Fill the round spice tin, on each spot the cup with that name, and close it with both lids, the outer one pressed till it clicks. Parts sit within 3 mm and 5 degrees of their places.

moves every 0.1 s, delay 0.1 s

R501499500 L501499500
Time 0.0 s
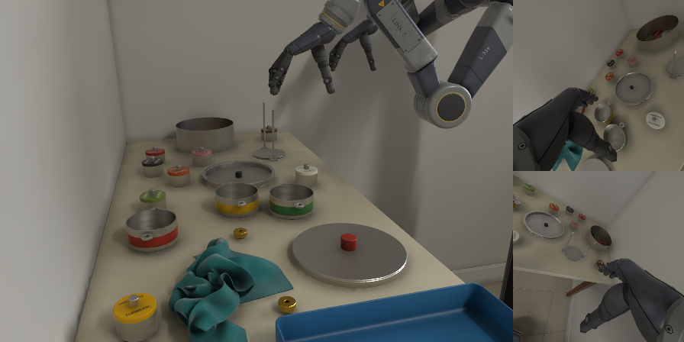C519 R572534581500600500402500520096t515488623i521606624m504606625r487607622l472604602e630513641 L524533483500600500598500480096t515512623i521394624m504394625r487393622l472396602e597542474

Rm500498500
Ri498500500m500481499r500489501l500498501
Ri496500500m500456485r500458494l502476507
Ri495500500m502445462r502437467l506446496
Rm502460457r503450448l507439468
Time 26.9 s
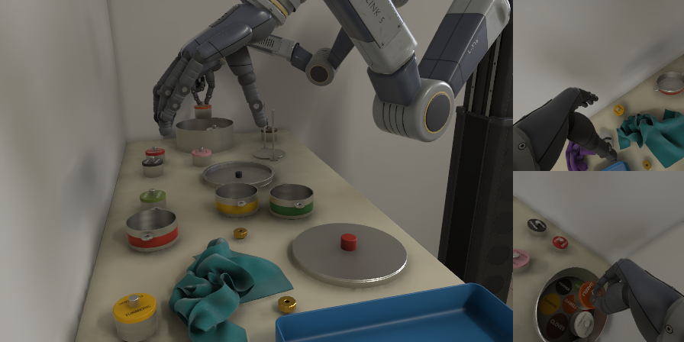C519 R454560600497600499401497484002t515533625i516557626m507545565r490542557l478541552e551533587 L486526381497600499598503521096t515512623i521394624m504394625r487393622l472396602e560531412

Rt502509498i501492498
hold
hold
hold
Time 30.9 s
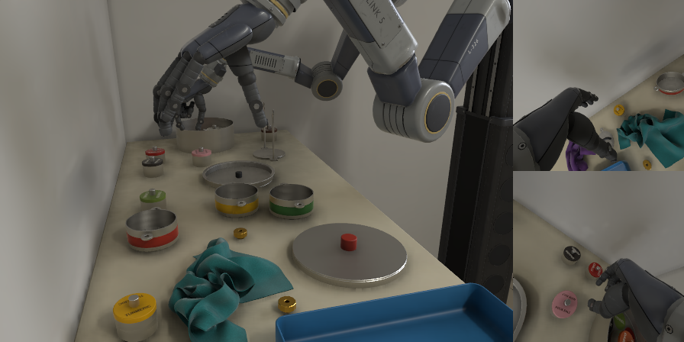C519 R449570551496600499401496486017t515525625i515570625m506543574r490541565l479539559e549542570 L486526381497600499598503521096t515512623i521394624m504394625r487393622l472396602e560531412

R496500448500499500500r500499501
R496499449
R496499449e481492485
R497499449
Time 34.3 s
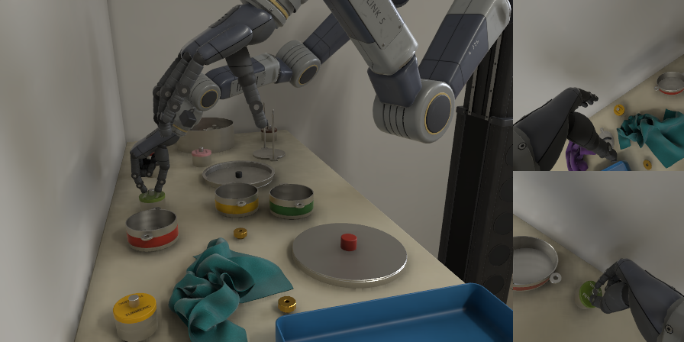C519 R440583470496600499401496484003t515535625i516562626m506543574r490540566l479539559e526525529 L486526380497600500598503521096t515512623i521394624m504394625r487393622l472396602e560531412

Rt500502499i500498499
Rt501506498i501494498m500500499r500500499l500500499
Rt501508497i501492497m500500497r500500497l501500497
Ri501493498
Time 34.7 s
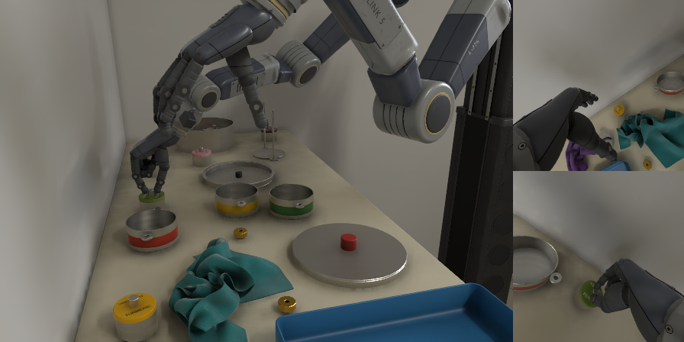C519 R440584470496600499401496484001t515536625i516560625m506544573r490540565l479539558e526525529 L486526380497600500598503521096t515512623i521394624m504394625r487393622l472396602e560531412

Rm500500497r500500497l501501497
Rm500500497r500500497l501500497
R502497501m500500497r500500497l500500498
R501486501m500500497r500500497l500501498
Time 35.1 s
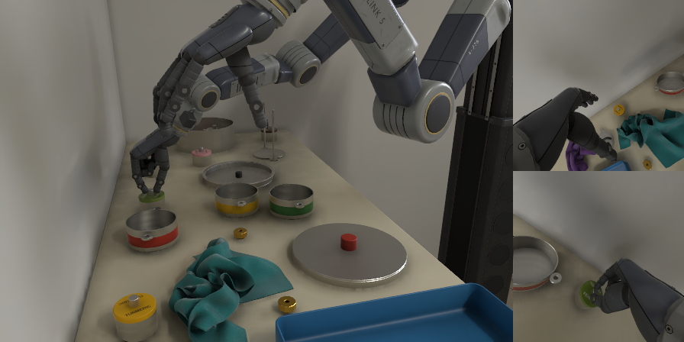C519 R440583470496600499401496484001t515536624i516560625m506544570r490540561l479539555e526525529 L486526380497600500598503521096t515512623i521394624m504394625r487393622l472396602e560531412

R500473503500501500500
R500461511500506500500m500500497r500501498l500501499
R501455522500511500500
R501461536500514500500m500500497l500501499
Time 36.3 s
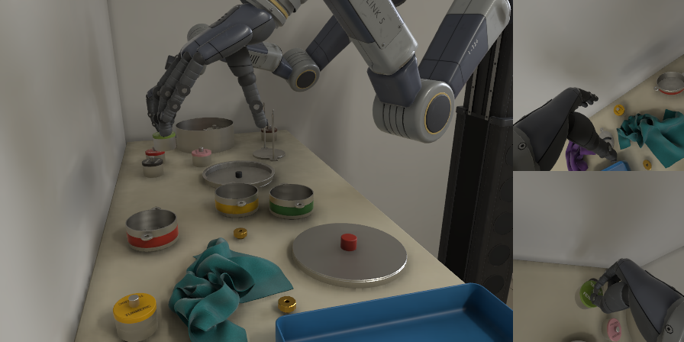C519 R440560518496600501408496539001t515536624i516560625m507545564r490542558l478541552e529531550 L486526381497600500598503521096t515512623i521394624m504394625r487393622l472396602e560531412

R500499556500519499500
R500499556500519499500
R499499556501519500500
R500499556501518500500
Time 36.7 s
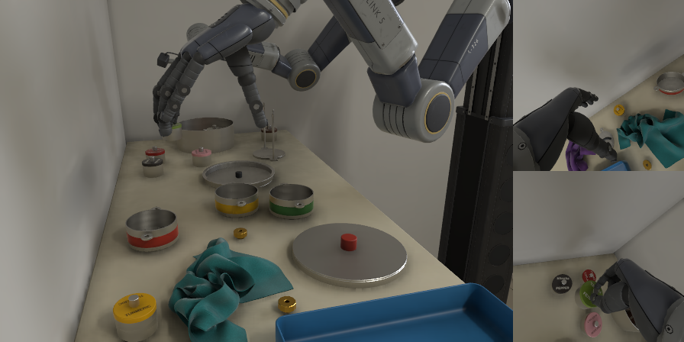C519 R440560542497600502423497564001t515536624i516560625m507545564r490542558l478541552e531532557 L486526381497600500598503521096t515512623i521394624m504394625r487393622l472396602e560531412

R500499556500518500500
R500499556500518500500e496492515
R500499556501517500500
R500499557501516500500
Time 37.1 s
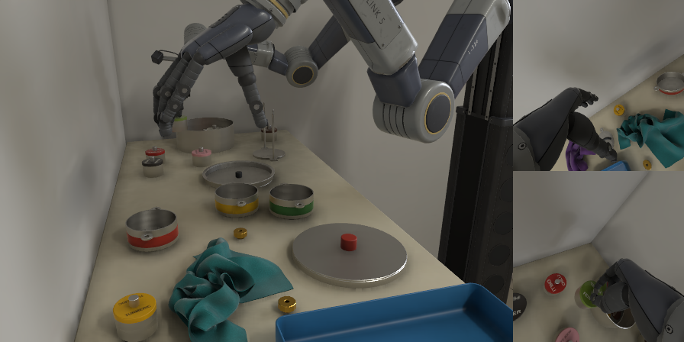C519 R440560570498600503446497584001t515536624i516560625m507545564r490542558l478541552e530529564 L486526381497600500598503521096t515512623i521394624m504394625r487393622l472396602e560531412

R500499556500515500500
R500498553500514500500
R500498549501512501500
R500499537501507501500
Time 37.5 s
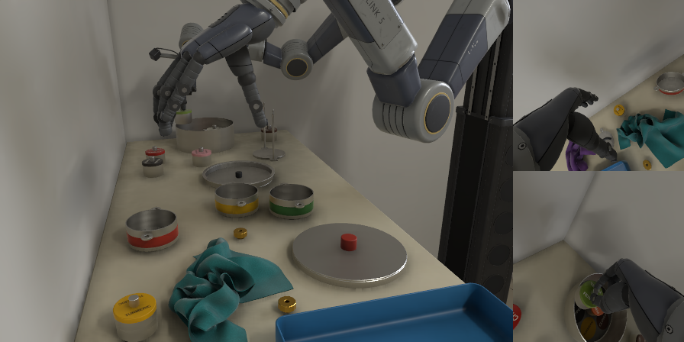C519 R439560594499600503464497593001t515536624i516560625m507545564r490542558l478541552e528524569 L486526381497600500598503521096t515512623i521394624m504394625r487393622l472396602e560531412

R501499522500503500500
R501498510
hold
hold
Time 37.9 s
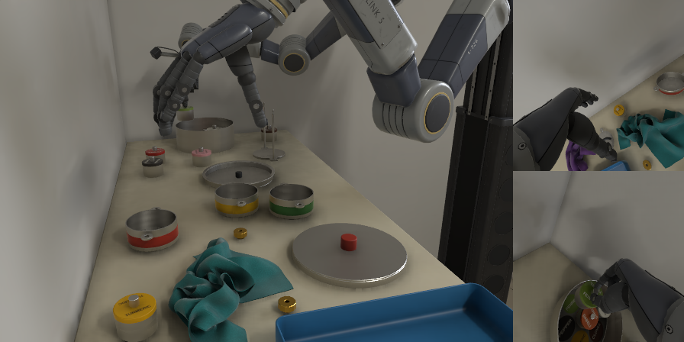C519 R439560600499600503467497594001t515536624i516560625m507545564r490542558l478541552e528523571 L486526381497600499598503521096t515512623i521394624m504394625r487393622l472396602e560531412

hold
Rt499507498i501492497r500501499
hold
R502499498
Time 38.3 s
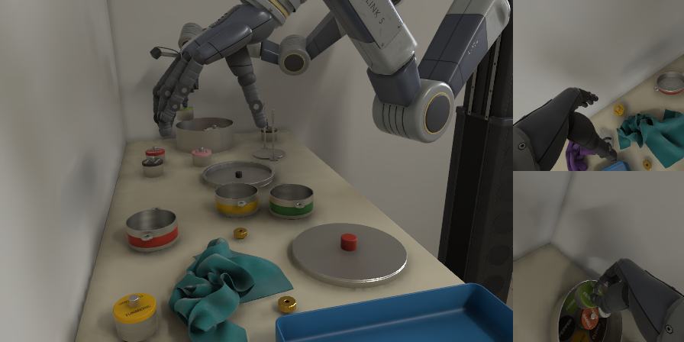C519 R439560600499600503467497594001t514536624i516560625m507545564r490542557l478541552e528523571 L486526381497600500598503521096t515512623i521394624m504394625r487393622l472396602e560531412

hold
hold
hold
R502509498
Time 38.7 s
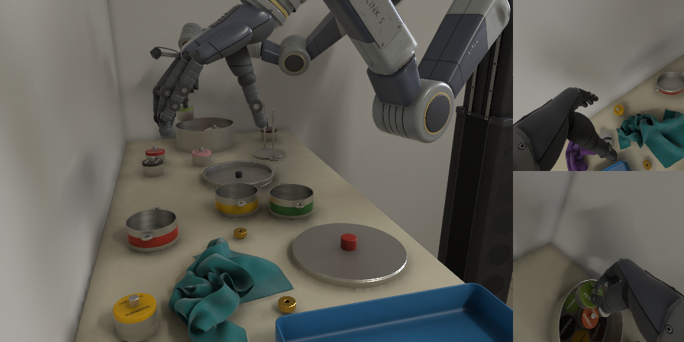C519 R439560599499600503467497594001t514536624i516560625m507545564r490542557l478541552e528523571 L486526381497600500598503521096t515512623i521394624m504394625r487393622l472396602e560531412

R502519497
R501529497
R501534499t502507498i501493498
R502534500
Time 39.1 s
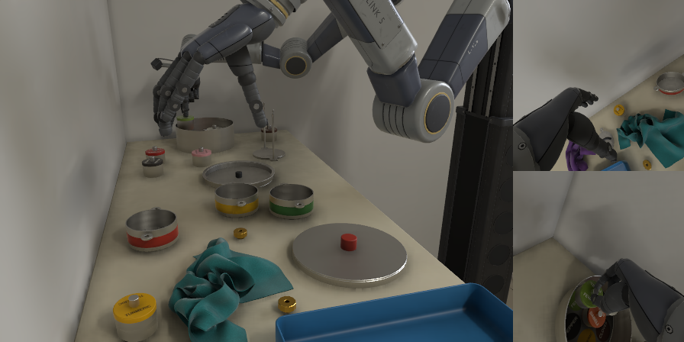C519 R439573598499600503467497594001t514536624i516560625m507545564r490542557l478541552e529525569 L486526381497600499598503521096t515512623i521394624m504394625r487393622l472396602e560531412

R502528500
R502519500
R503511500
R502505500
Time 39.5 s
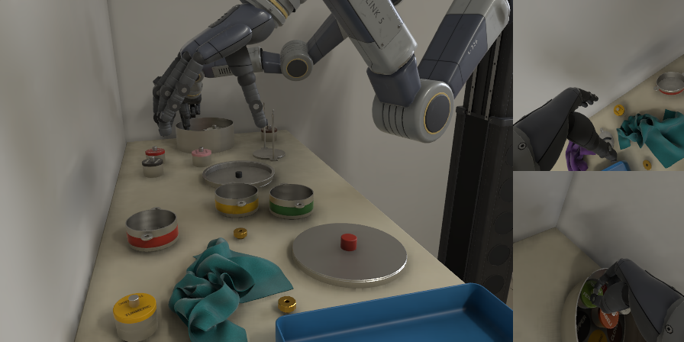C519 R440582598499600503467497594002t515536624i516560625m507545564r490542557l478541552e529526567 L486526381497600499598503521096t515512623i521394624m504394625r487393622l472396602e560531412

hold
hold
R502499500500499500500t500506499i501495499
R501499500500498500500t500502500i500498500
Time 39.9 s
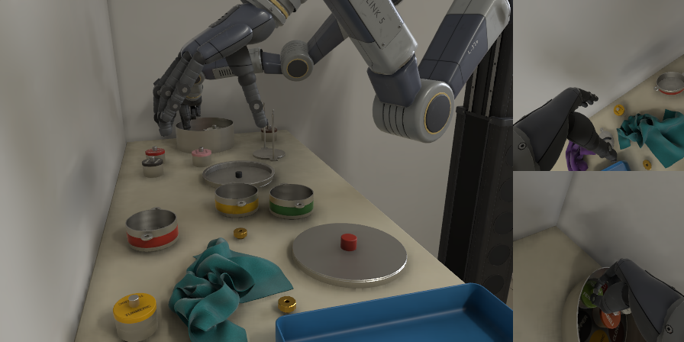C519 R440583598499600503466497594002t515536624i516560625m507545564r490542557l478541552e529527567 L486526381497600500598503521096t515512623i521394624m504394625r487393622l472396602e560531412

R501498500500498500500t500499500i500501500
R502496499500498500500t500498500i500502500
R502487499t500497499i500503499e501498505
R501476496500499501500t500496500i499504500
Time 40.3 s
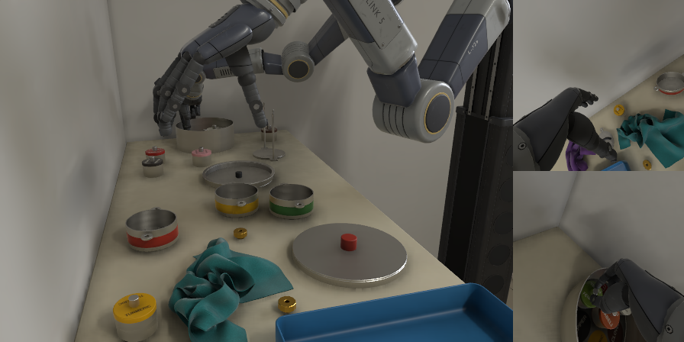C519 R440582598499600503464497593004t515534625i516562625m507545564r490542557l478541552e530527568 L486526381497600500598503521096t515512623i521394624m504394625r487393622l472396602e560531412

R497470481500495501500t500491500i499507500m500501503r500500503l500498502
R495474464500490500500m500499507r500500504l500498503
R493484451500487500500i500503500m500499505r500499503l500499502
R491494446500486500500r500500502l500500502
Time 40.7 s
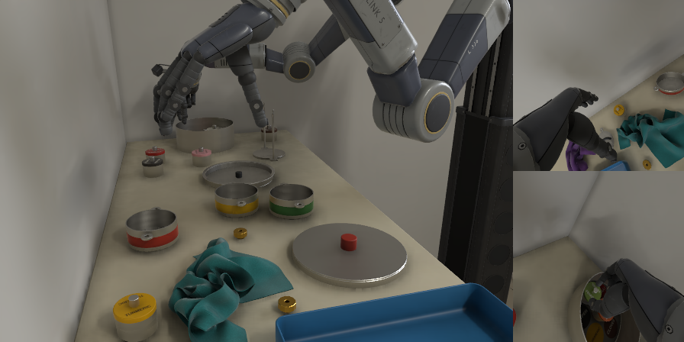C519 R437570585498600503452496588016t515525625i515569625m507544570r490542561l478539555e530528567 L487526381497600499598503521096t515512623i521394624m504394625r487393622l472396602e560531412

R491499445500485499500m500500502r500498505
R491500445500484500500l501500502
R491500445500483500500m500500502
R491499445500484500500m500500502l501500502
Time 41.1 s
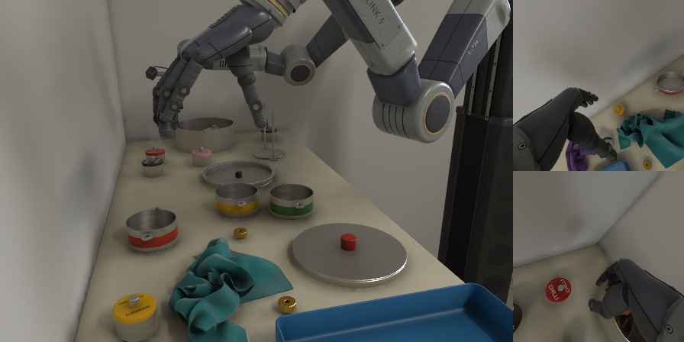C519 R432571560498600503433496574017t515525624i515569625m507544571r490540565l479540557e528529559 L486526381497600500598503521096t515512623i521394624m504394625r487393622l472396602e560531412

R491498446500484500500m500500502r500500501l500500502e491492483
R492500447499485500500e490491483
R493509451499487500500m500500502l500500501e492492480
R493517458500488501500
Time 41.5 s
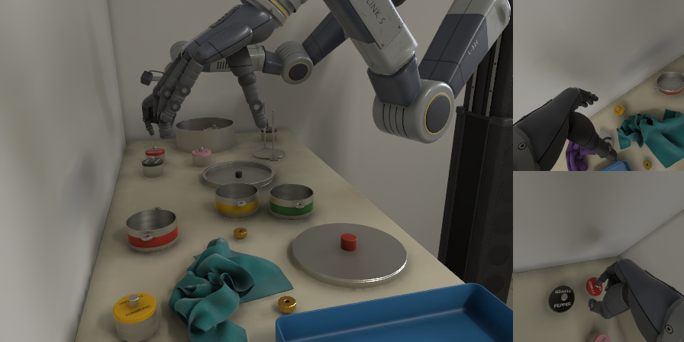C519 R427572537497600502418497557016t515525624i515569625m507544573r490540566l478539559e525526551 L486526381497600500598503521096t515512623i521394624m504394625r487393622l472396602e560531412

R496519475500492501500
R500515491l500500501
R502509500
R501503501
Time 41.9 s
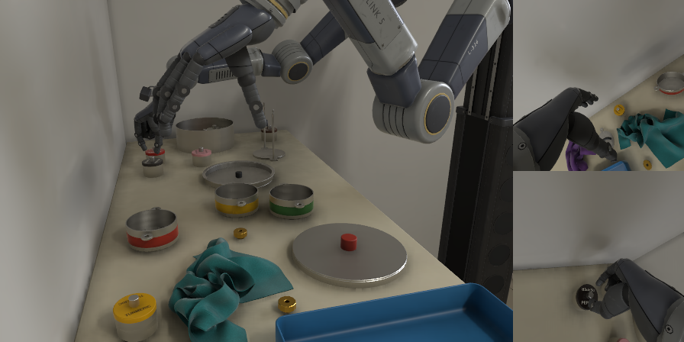C519 R426579530497600502414496551016t515525625i515569625m507544574r490540566l478539560e524526547 L486526381497600500598503521096t515512623i521394624m504394625r487393622l472396602e560531412

hold
hold
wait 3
R502499502
hold
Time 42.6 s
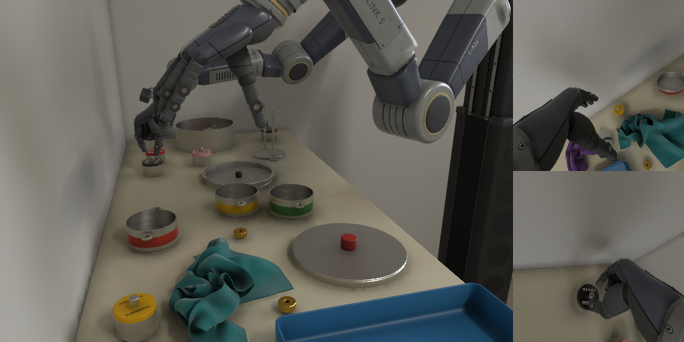C519 R426579530496600502414496551016t515525625i515569625m507544574r490540566l478539560e524525547 L486526381497600500598503521096t515512623i521394624m504394625r487393622l472396602e560531412

hold
hold
R502505502t500506500i500495500
R503510502
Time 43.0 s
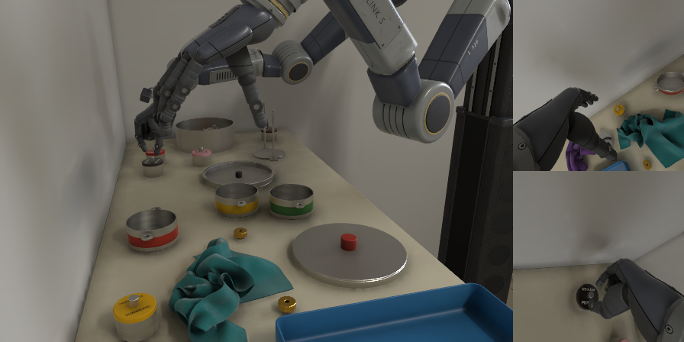C519 R426579531496600502414496551016t515525625i515569625m507544574r490540566l478539560e524526547 L486526381497600500598503521096t515512623i521394624m504394625r487393622l472396602e560531412

R502510501i500495500
R501506501t500505500i500495500
R501502501t500505500i500495500
Rt500505500i500495500
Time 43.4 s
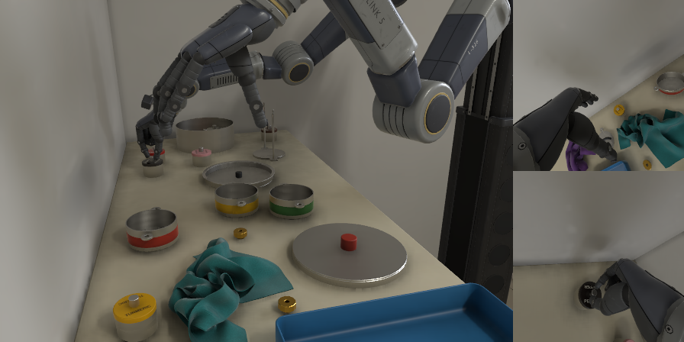C519 R426583531497600502414496552006t515532625i515563625m507544574r490540566l478539560e524526547 L486526381497600500598503521096t515512623i521394624m504394625r487393622l472396602e560531412

R502499500t500505500i500495500
Rt500502499i500498499
Rt501505498i501494498m500500498r500500498l501500499
Rt501507497i501492497m500500497r500500497l501500497
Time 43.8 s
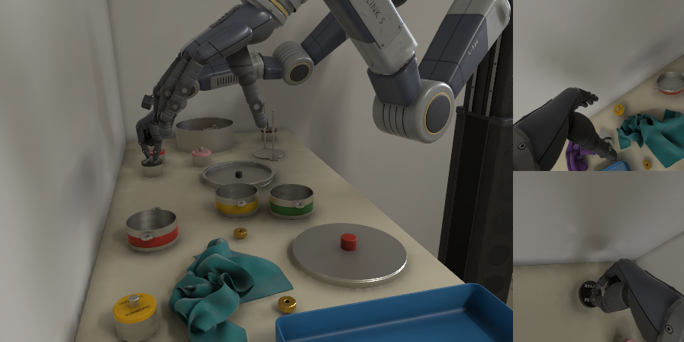C519 R426583531496600502414496552002t515534624i516560625m507544574r490540566l478539560e525526547 L486526381497600500598503521096t515512623i521394624m504394625r487393622l472396602e560531412

Rt501508498m500500497r500500497
Rm500500497r500500497l501500497
R501497501m500500497r500500497
R502488501m500500497r500500497l500500498
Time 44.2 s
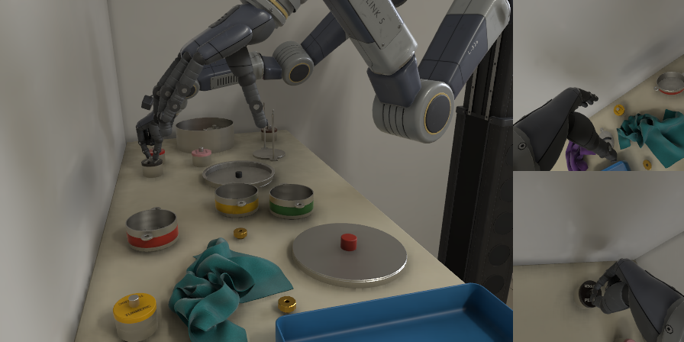C519 R426583531497600502414496552001t515535624i516559625m507544571r490540562l479540556e525526547 L486526381497600500598503521096t515512623i521394624m504394625r487393622l472396602e560531412

R502476502
R504464507500498500500t501505499i501496499m500500497r500501498l500501498
R507457515500495500500t501504499
R511462527500493500500t501505499r500502499
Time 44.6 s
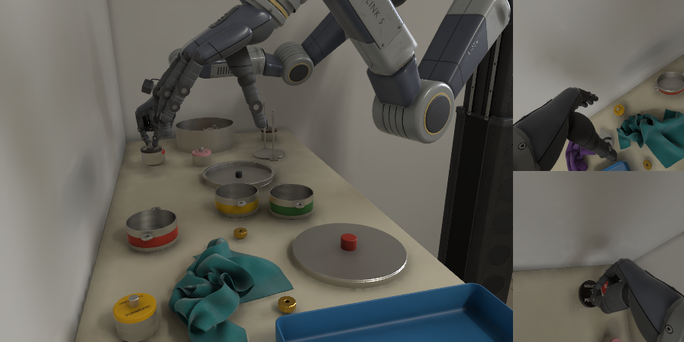C519 R427569534496600502413496548002t515535625i516559625m507544567r490540559l479540554e526527552 L486526380497600500598503521096t515512623i521394624m504394625r487393622l472396602e560531412

R515471537500492500500t500506498i500495498
R518482544500491499500t500507498i500493498e516510531
R518489548500491499500t500508498i501493498r500501499e519510531
R518495549500491500500m500500499l500500499e521511527
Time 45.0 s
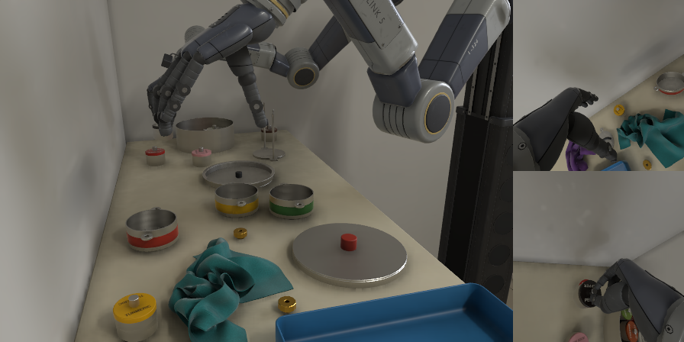C519 R434560552496600502407496537001t515535624i516559625m507544566r490542559l479541553e534532565 L486526381497600500598503521096t515512623i521394624m504394625r487393622l472396602e560531412

R519498548500491500500e522510523
R519499548500492500500t501507498m500500498l500501499
R519499547500492500500
R518499545500493499500
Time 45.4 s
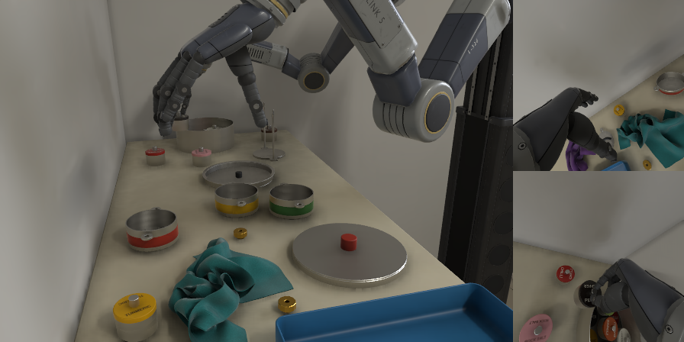C519 R442560570496600501404496526001t515535625i516559625m507544565r490542558l478541552e542536572 L486526381497600500598503521096t515512623i521394624m504394625r487393622l472396602e560531412

R517499541500494499500
R512499530500496500500
R508499518
R504500507
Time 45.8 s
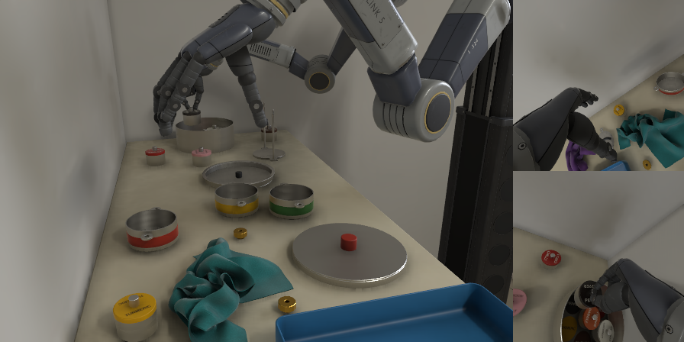C519 R448560586496600501402496519001t515535625i516559625m507544564r490542558l478541552e549538578 L486526381497600499598503521096t515512623i521394624m504394625r487393622l472396602e560531412

R502499502
hold
hold
hold
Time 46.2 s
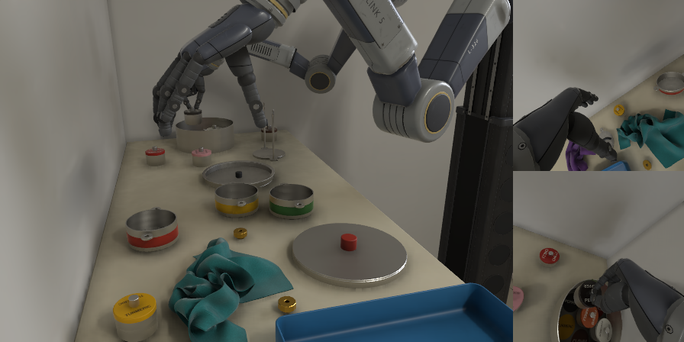C519 R448560587496600501402496519001t515535625i516559625m507544564r490542558l478541552e549538578 L486526381497600500598503521096t515512623i521394624m504394625r487393622l472396602e560531412

hold
hold
R501499499
hold
